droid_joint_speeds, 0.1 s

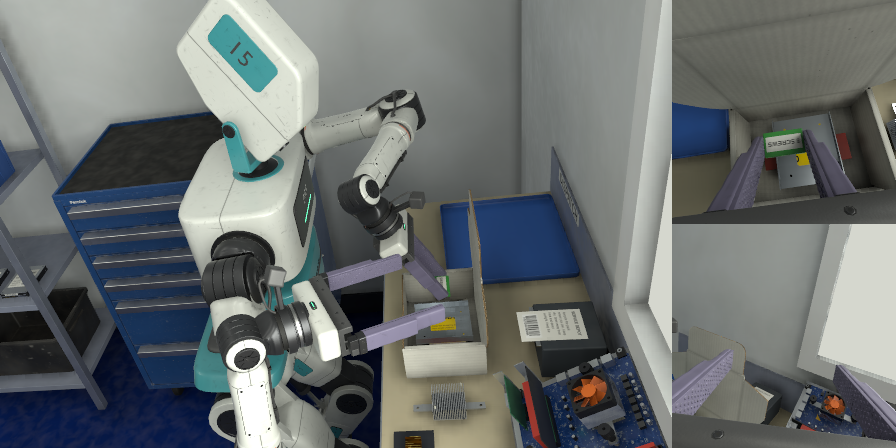R joints 7 39 68 142 -83 87 -2, 358 -345 333, 91 42 -7, 42 -91 4, 128. L joints 103 -4 -88 106 -105 98 108, 395 -89 115, 49 1 -87, -1 -100 -1, 49. Torso joints 306. Base. Camera 400 -1040 946, -16 81 -57, 98 7 -17

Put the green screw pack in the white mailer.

[0.00, -0.01, 0.01, -0.01, 0.01, 0.01, -0.01, 0.00, 0.01, -0.36, 0.00, -0.38, 0.02, 0.03, 0.04, 0.64, 0.000, 0.000, 0.000, 0.00]
